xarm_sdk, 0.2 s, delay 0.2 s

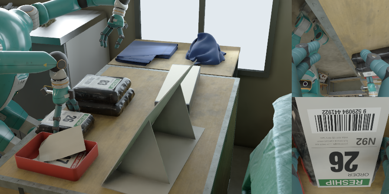R 422 -374 34, 1 -1 -100, 22 98 0, 126, tips 0 -80 143, 12 75 146, -12 75 145. L 513 178 140, -26 -44 -86, 80 -60 7, 69, tips 0 44 145, 12 -42 147, -12 -43 146. Base. Camera 794 -1515 713, -6 89 -45, 100 5 -3
right.set_servo_cartesian([421.9, -374.1, 34.2, -179.8, 0.7, 167.3])
right.set_gripper_position(850)
right.move_thumb(0.0, -79.6, 143.0)
right.move_index(11.5, 75.2, 145.6)
right.move_middle(-11.5, 75.3, 145.4)
left.set_servo_cartesian([512.7, 178.5, 140.3, 175.4, 30.4, 50.9])
left.set_gripper_position(468)
left.move_thumb(0.0, 43.8, 145.4)
left.move_index(11.5, -42.5, 146.6)
left.move_middle(-11.5, -42.9, 146.3)
base.move(0.0, 0.0, 0.0)

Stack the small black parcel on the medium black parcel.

right.set_servo_cartesian([421.9, -374.2, 38.1, -179.9, 0.7, 167.3])
right.set_gripper_position(828)
right.move_thumb(0.0, -60.7, 150.1)
right.move_index(11.5, 60.1, 150.7)
right.move_middle(-11.5, 60.4, 150.6)
left.set_servo_cartesian([512.7, 178.5, 140.1, 175.4, 30.4, 50.9])
left.set_gripper_position(469)
left.move_thumb(0.0, 43.0, 145.0)
left.move_index(11.5, -42.8, 146.6)
left.move_middle(-11.5, -43.1, 146.3)
base.move(0.0, -0.1, 0.0)
